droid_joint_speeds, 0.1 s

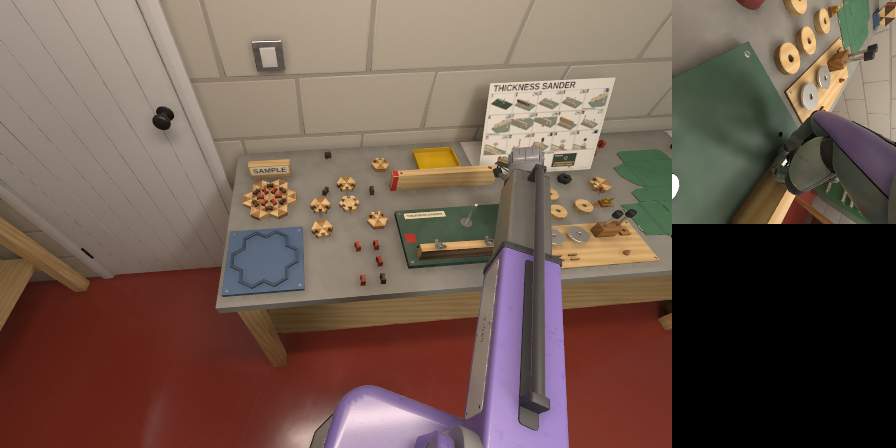R joints 4 86 218 -25 -100 51, 677 -110 47, -56 17 -81, 29 -88 -38, 0, tips 15 36 122, 16 63 122, 7 32 69, -8 29 64, -17 31 56. Torso joints 649. Base. Camera 27 196 781, 57 20 -80, 33 -94 0

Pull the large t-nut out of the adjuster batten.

[0.00, 0.00, -0.014, 0.00, 0.00, 0.00, 1.00, 0.000, 0.000, 0.000, 0.000, 0.000, 0.000, 0.000, 0.000, 0.000, 0.000, 0.000, 0.000, 0.000, 0.000, 0.000, 0.000, 0.000, 0.000, 0.00]
